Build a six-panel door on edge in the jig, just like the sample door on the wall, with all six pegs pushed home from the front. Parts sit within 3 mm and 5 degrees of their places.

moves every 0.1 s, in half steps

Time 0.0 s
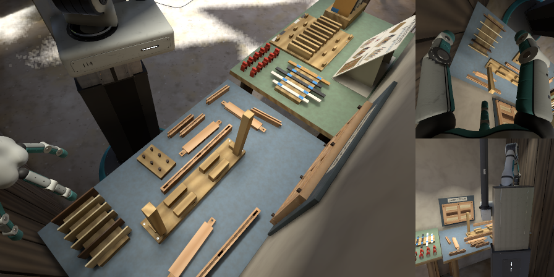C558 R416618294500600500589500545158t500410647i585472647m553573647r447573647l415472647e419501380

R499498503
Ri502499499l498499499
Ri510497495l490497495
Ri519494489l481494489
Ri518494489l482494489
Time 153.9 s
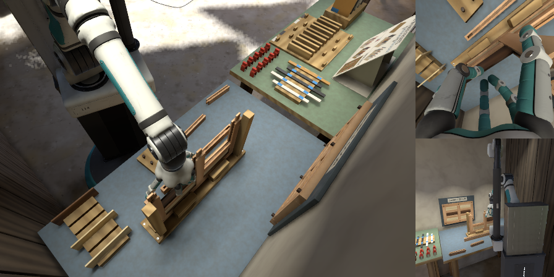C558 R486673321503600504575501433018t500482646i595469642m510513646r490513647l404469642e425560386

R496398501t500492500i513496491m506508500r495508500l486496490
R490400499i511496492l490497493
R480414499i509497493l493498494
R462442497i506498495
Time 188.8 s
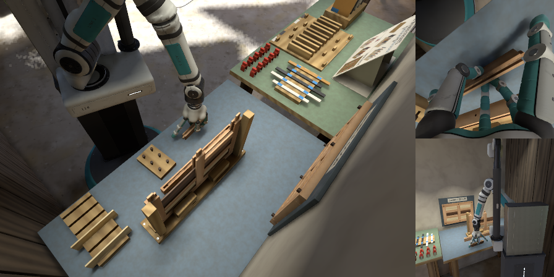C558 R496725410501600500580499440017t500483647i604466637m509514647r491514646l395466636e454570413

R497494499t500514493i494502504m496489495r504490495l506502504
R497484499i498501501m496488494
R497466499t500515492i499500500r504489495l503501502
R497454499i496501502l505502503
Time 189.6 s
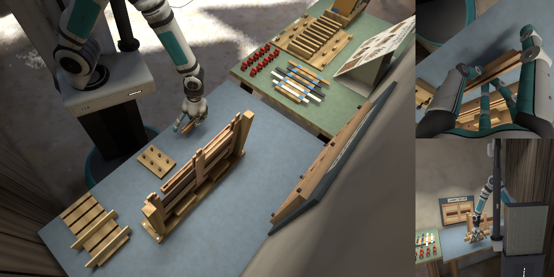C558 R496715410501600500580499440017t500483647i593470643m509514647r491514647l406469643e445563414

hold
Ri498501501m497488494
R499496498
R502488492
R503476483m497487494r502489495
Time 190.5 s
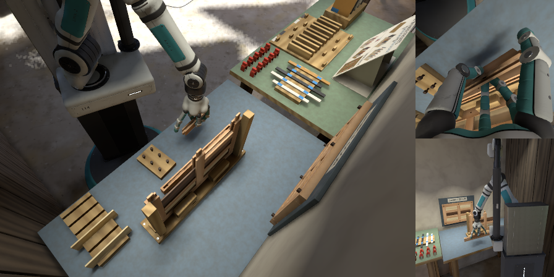C558 R497702400501600500579500439017t500483647i589471645m509513647r491513647l411471645e436558411

R495410436m498487493r501488494
R489408437501502502500
R483408439
R480408441500502500500
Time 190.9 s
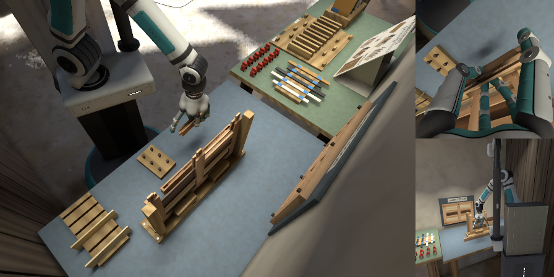C558 R496683387500600502578501438017t500482647i589471645m509513646r491513646l411471645e422553410

R480408441500502500500t500516491m499488495r501489495
R482410440
R485416435501502502500
R494420430
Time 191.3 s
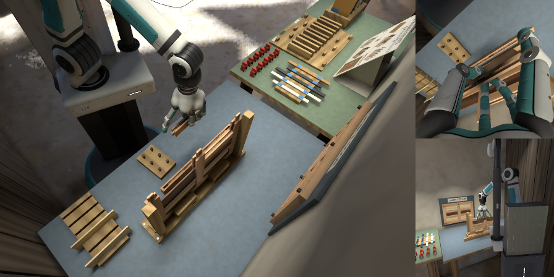C558 R492666376501600502578501437017t500483647i589471645m509513647r491513646l411471645e412551411

R499430419501502502500
R501442412502504499500
R500456403
R496466397502502499500m500487494r500489495
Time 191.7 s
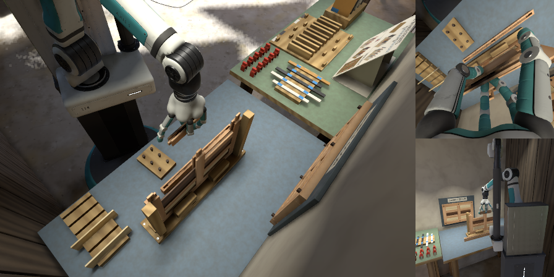C558 R492651356501600504576502436017t500483647i589471645m509513647r491513646l411471645e413551407

R491474393503502498500
R486480394503502498500
R480484398501502497500
R478488406501502497500
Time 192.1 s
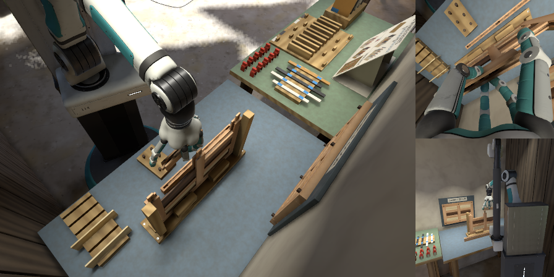C558 R490647336502600507576503435017t500482647i589471645m509513647r491513646l411471645e418554397

R478496428501502497500t500517490r499489496
R483504449
R488510472499500498500
R492510488
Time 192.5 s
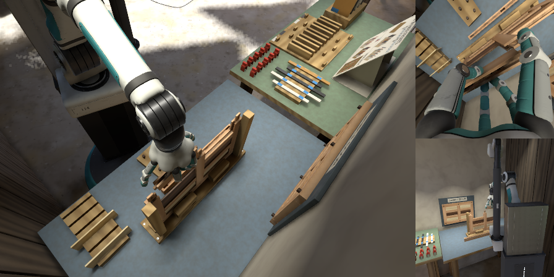C558 R487647321504600508575502434017t500483647i589471645m509513647r490513647l411471645e420557391

hold
Rm501488495
hold
R498498501
hold
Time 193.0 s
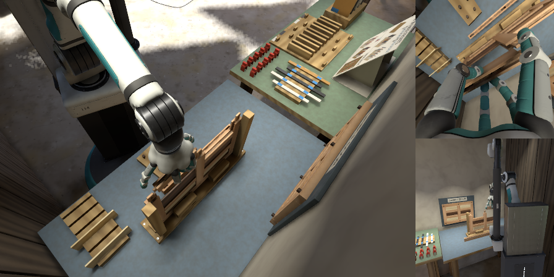C558 R486649321504600507575502434017t500483647i589471645m509513647r491513647l411471645e420557391

hold
R496512501503500501500
R496528501
R497534499503502501500r498489496
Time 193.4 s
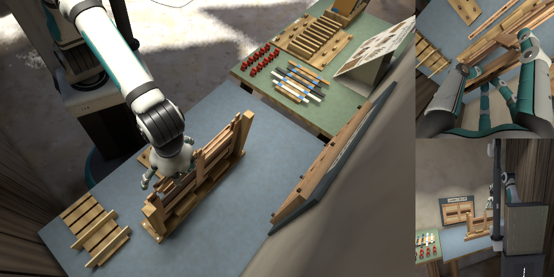C558 R486653321504600509575503434017t500483647i589471645m509513647r490513647l411471645e421557389

R498530501
R497524502500500500500
R497518502
R496510501497500502500
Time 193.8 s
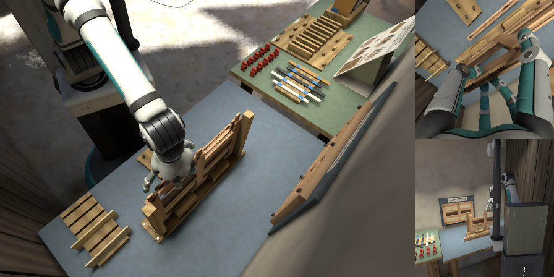C558 R486658321504600509575503434017t500483647i589471645m509513647r490513647l411471645e422558388

R496506498495500503500
R498506501493500504500
R499508503493500507500
R501512504494500506500
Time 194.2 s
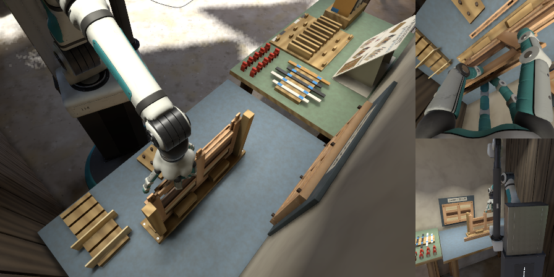C558 R486660321499600504575503434017t500483647i589471645m509513647r490513647l411471645e423558388

R501516504495500503500m502488495r497489496
R497512502
R497504502498500501500
hold
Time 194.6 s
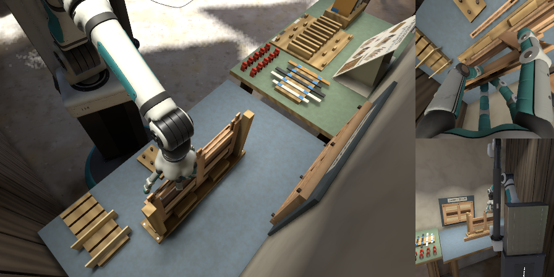C558 R486662321498600503575503433017t500483647i589471645m509513646r489513647l411471645e424559388

hold
hold
R498494501
R498490501t500518489m502488496r499489496
R497484499
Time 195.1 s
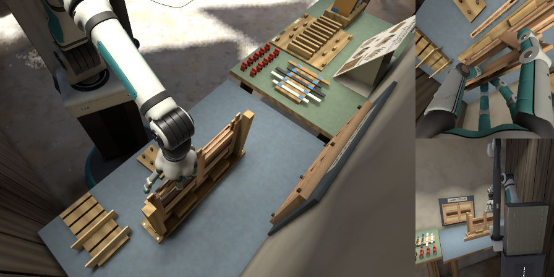C558 R486662321498600503575503433017t500483647i589471645m509513646r489513647l411471645e424559388

R496478501498498501500
R496472501
R497468502498500501500
R498466501498500501500
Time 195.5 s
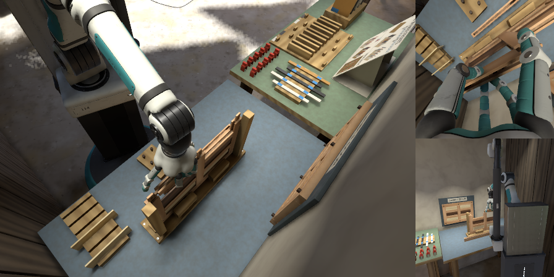C558 R486656321497600502575503434018t500483647i589471645m510514647r489513647l411471645e423558390

R498466501498498501500
R497470499498498501500
R496474501
R497482502
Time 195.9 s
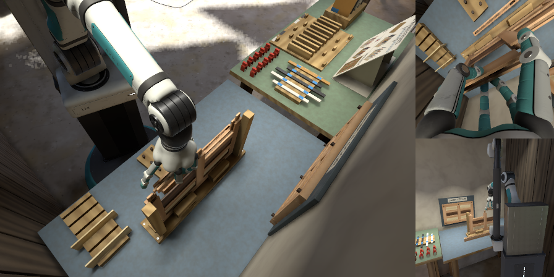C558 R486651321496600500576503435018t500483647i589471645m510514647r489513647l411471645e422557391

R498486501
hold
hold
R496498501r500489495
hold
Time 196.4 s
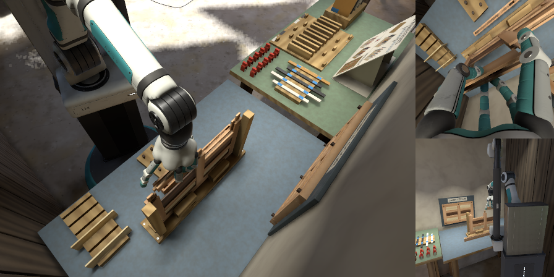C558 R486649321496600501576503435018t500483647i589471645m510514647r489513647l411471645e422557392

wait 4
R497498502
hold
hold
hold
R496512501502500492500
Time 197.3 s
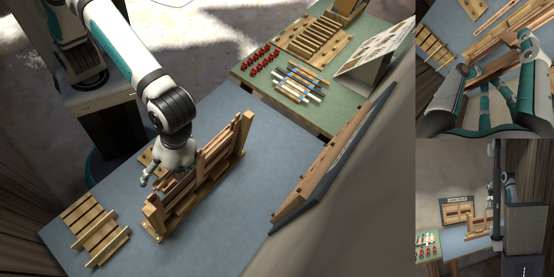C558 R486649321496600501576503435018t500483647i589471645m510514647r490513647l411471645e422557392

R494526499503502486500
R494532499503502491500
R497530499
R498526501
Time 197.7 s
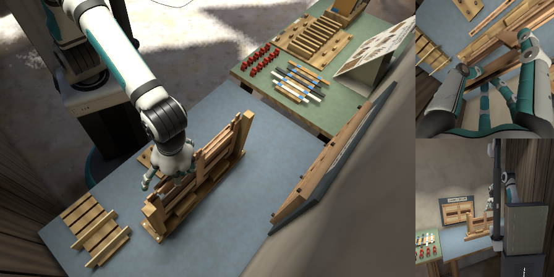C558 R486655321502600502575500434018t500483647i589471645m510514647r490513647l411471645e421557391

R496518501
R496510501497500499500
R496506501495500503500
R498504501493500504500
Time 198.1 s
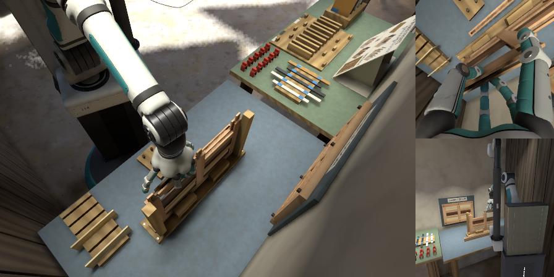C558 R486659321501600501575499434018t500483647i589471645m510514647r490513647l411471645e422557390

R499508503492500506500
R499514503494500506500
R501518504496500505500
R499512503
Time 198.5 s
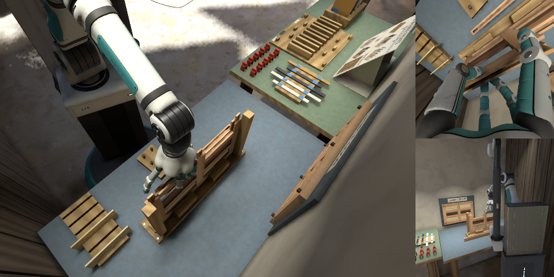C558 R486661321498600497575500434018t500483647i589471645m510514647r490513647l411471645e424558390

hold
hold
hold
hold
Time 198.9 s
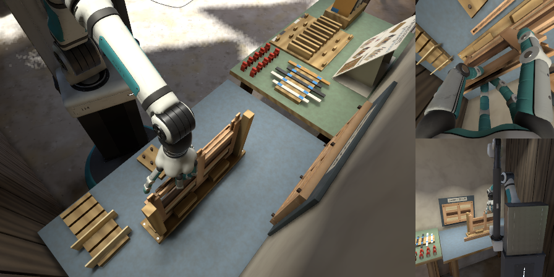C558 R486662321497600496575500434018t500483647i589471645m510514647r490513647l411471645e424558390

R497514499r500490496
R497532499
R496548501
R496554501
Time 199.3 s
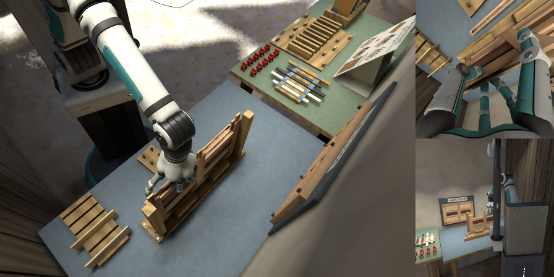C558 R486669321497600496575500434018t500483647i589471645m510514647r490514647l411471645e425559388

R496546501
R497530499
R497518502
R497512502
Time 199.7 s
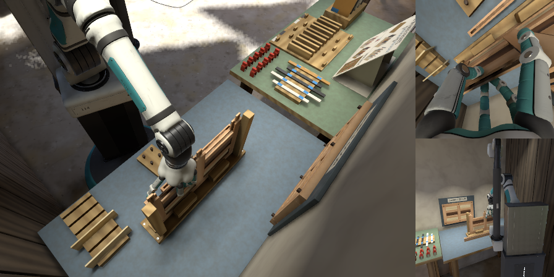C558 R486677321497600496575500434018t500483647i589471645m510514647r490514647l411471645e428561386

R498506501
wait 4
R497500499t500509495m500494498r500495498
Rt500501500m500499500r500499500
Rt500499500m500501500r500501500
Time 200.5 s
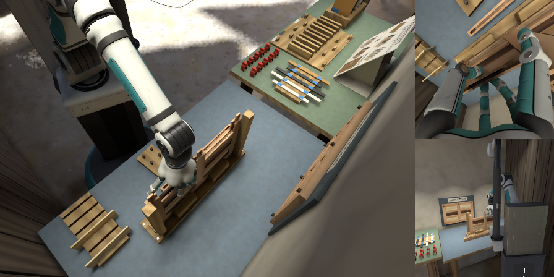C558 R486677321497600496575500434019t500482647i589471645m510514647r490514647l411471645e428561386

R497498502m501501500r499501500
R497486502t500500499
R498470501t500500499m502501500r498501500
R497444499t500496499i502499499m504504499r496504499l498500499
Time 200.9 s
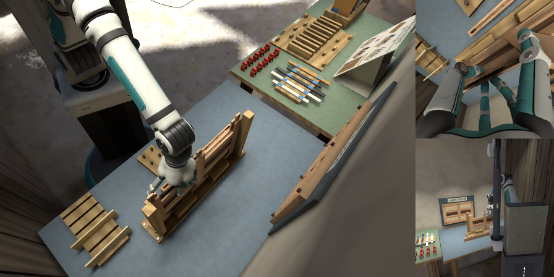C558 R486675321497600496575500434022t500481647i589471645m511515647r489515647l411471645e427560387

R497424499t500491499i512496493m505506499r495506499l489497494
R497406499t500493500i515495491r496506500l484495491
R492398496i515495490l486496492
R478410486i512496491l488496491
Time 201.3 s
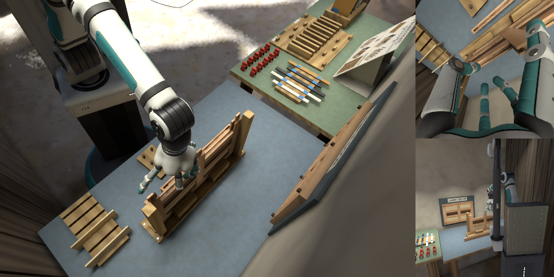C558 R486656320497600496575499434036t500473646i603467637m515521646r485521646l397466637e422557392

R462432472502500499500i509497492l491497493
R441460455i506498495
R423480443502500499500i504499497l496499496
R413496438502500499500
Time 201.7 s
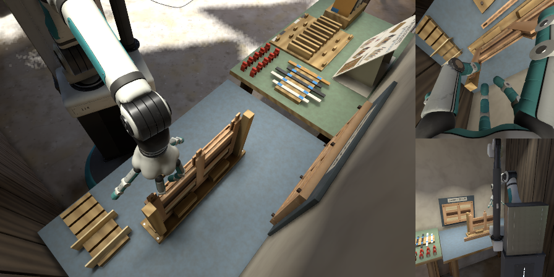C558 R477647313498600497575499434037t500473647i611464630m516521647r484522647l389464631e417555392

R406502438502500499500
R405510441
R408518446502500499500
R421536450
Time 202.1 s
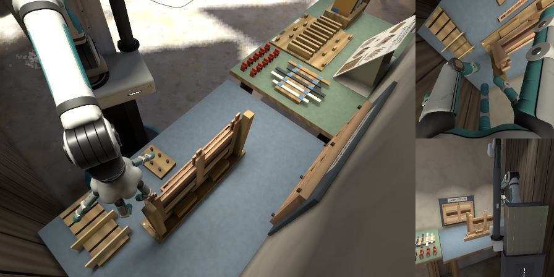C558 R455649299500600499575500434038t500473647i613464629m516521647r484522647l388464629e412556387

R436554451
R451576456
R458588459
R460596462500502500500
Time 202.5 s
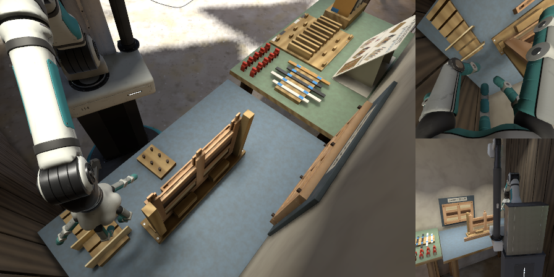C558 R444664289500600499575500434038t500473647i613464629m516521647r484522647l388464629e412560377

R459598465
R458600470
R457598476
R459588482
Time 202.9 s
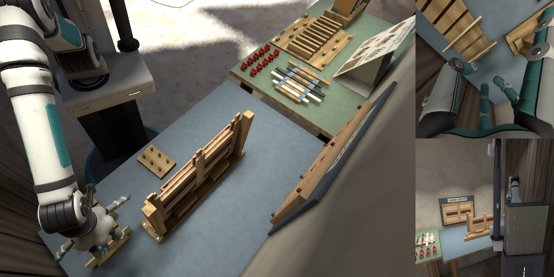C558 R435686282500600500575500434038t500473646i613464629m516521647r484522647l388464629e412568365

R463576488
R474554493
R483532497
R492512498
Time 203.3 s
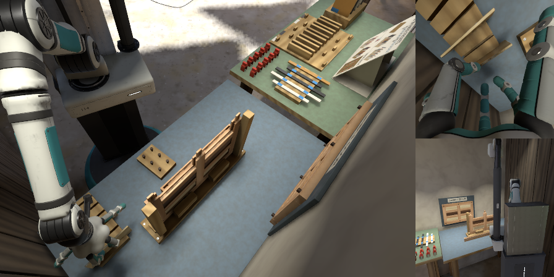C558 R430698280500600500575500434038t500473647i613464629m516521647r484522647l388464629e411573359

hold
hold
hold
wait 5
R499514503t500503500m498497500r502497500
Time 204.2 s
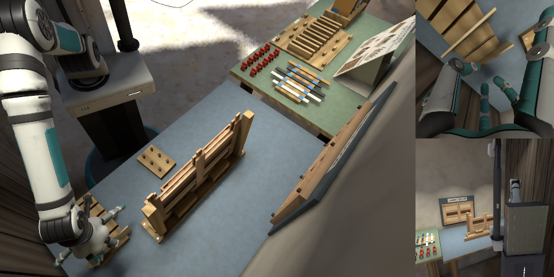C558 R429699280500600499575500434038t500473646i613464629m516521647r484522647l388464629e411573359

R501532504501500497500t500505500m497496500r503496500
R501546504r503496500
R499550503t500505500m497496500r503496500
R499548503t500505500m497496500r503496500
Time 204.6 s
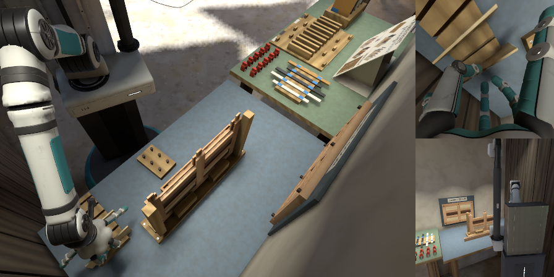C558 R430706280501600500575499433029t500477647i613464629m513518647r487518647l388464629e412577355

R499540503t500505500m497496500r503496500
R498528501t500505500m497496500r503495500
R498520501t500505500m497496500r503495500
R498510501t500505500m497496500r504495500
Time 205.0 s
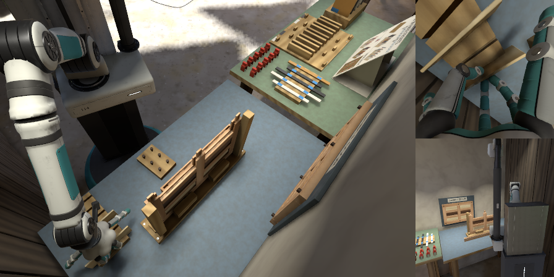C558 R430715280501600500575499434016t500484647i613464629m510513647r490513647l388464629e413581352

Rt500505500m497495500r504495500
Rt500505500m496495499r504495499
Rt500505500m496495500r504495500
Rt500500499m496495500r503496500
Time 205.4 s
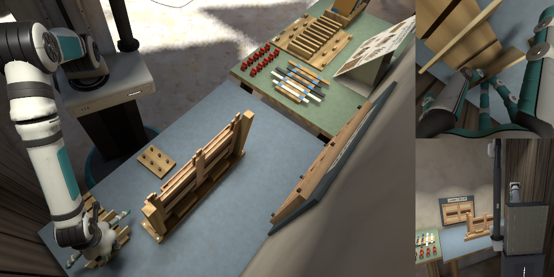C558 R430715281501600500575499434006t500489647i613464629m507509648r493509648l388464629e413581352

R498496501t500504497m497497497r503496497l500500501
R498486501t500509494i497500502m495493494r506493493l502500502
R498470501t500514492i494502505m492491491r508490491l506502505
R498446501t500514492i494502505l506502505
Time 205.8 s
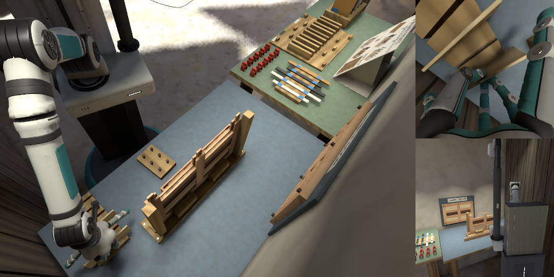C558 R430712281501600500575499434004t500490646i610464632m506508647r494507647l389464631e412579353

R498426501i494502505l506502505
R498424501t500512493i494502505l506502505
R498436501i494502505l506502505
R498464501i494502504l506502504
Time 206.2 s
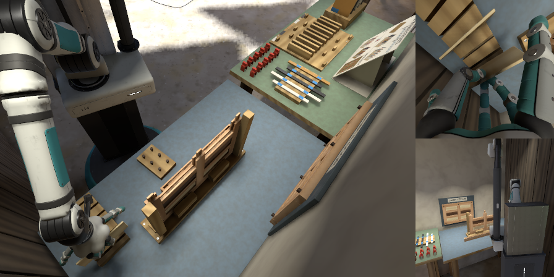C558 R430699281501600499575499434003t500490646i604466637m506508647r494507647l396466636e411573359

R500486500i494502504l506502504
Ri496501502l507502504
Ri496501503m492490493l507502504
Ri496501502l507502504
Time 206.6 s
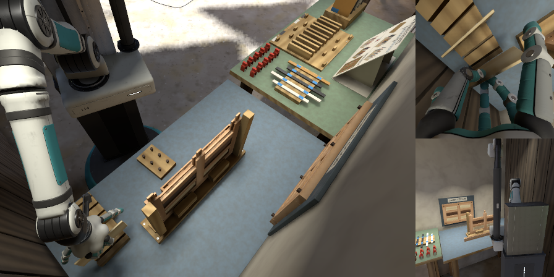C558 R430697280501600500575499434003t500490646i597468641m506508647r494507647l403469641e411572360

R502488503l506502503
R509472503i501500499l505502502
R519450507i499501501
R527432508i497501501m492490492
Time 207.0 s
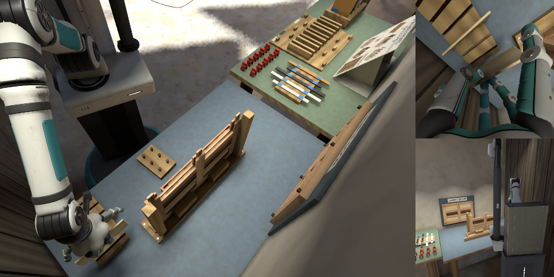C558 R432691281501600500575499434003t500490646i595469642m506508647r494507647l411471645e411570362

R533412514i497501501
R538402520
R537398526i497501501
R536398529
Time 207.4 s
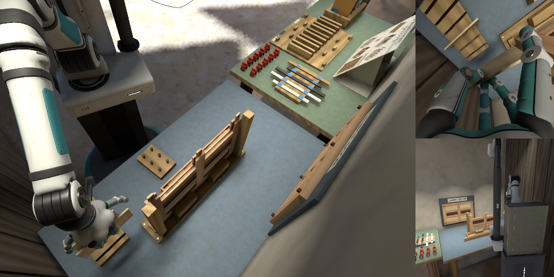C558 R439674284501600499575499434003t500490646i592470644m506508647r494507647l411471645e412563372

R534398533
R532398537
R527398540
R526402543
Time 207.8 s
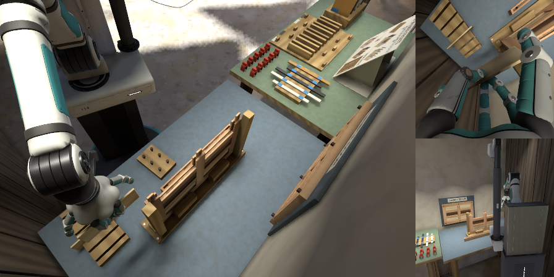C558 R447650292501600499575499434003t500490646i589471645m506508647r494507647l411471645e411557383

R532414548
R542430549
R558454550501498502500
R572474550
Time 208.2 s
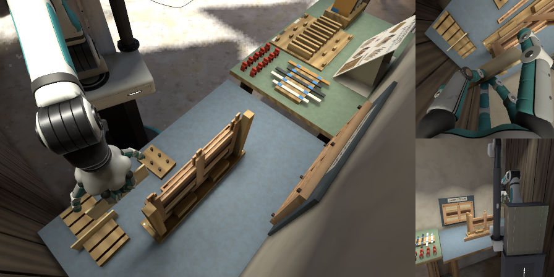C558 R454636301501600499575499434003t500490646i589471645m506508647r494507647l411471645e411554392

R584494554
R588504556500500500500
R585510559
R577512557r508491493
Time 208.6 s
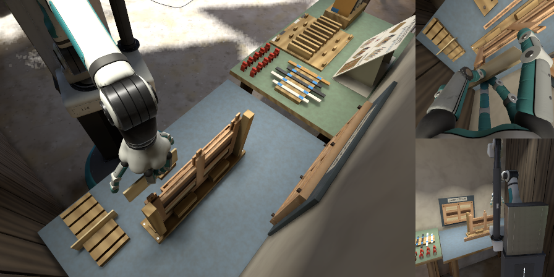C558 R475636314499600499575500434003t500490646i589471645m506508647r494507647l411471645e415554394

R558516548499500498500
R541518535
R521514520
R506512508
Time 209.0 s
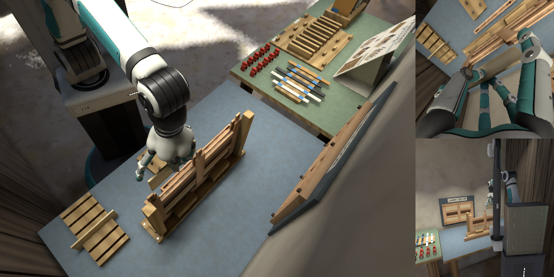C558 R485639321499600498575500434003t500490646i589471645m506508647r494507647l411471645e418555395

R498506504500500500500
hold
hold
hold
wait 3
